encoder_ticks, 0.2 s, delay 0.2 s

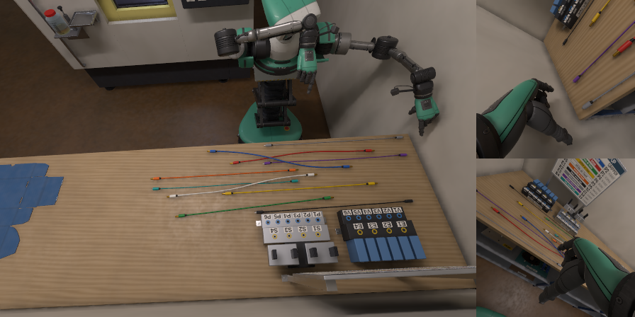R joints 146 19 -83 99 -84 98 -99, 429 43 267, 0 0 -100, 100 0 0, 72, tips 15 -12 123, 15 105 124, 6 44 75, -10 40 66, -22 39 60. L joints 109 77 -75 85 67 -75 2, 582 546 118, -2 34 -94, -100 -4 0, 72, tips 15 12 123, 15 -106 124, 6 -43 75, -10 -40 66, -22 -39 60. Torso joints 154. Base. Camera 1149 -251 1003, -45 -2 -89, 5 100 -5
3708,2262,1109,3175,1092,3165,921,72,15,-12,123,15,105,124,6,44,75,-10,40,66,-22,39,60,3285,2929,1198,3012,2807,1196,2068,72,15,12,123,15,-106,124,6,-43,75,-10,-40,66,-22,-39,60,154,0,0,2048

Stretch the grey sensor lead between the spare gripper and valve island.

3649,2333,1053,3239,1020,3126,866,53,15,1,124,15,92,125,6,43,75,-10,40,67,-21,39,60,3266,2940,1192,3026,2805,1217,2080,53,15,-1,124,15,-92,125,6,-44,74,-10,-40,67,-21,-39,60,154,0,0,2048
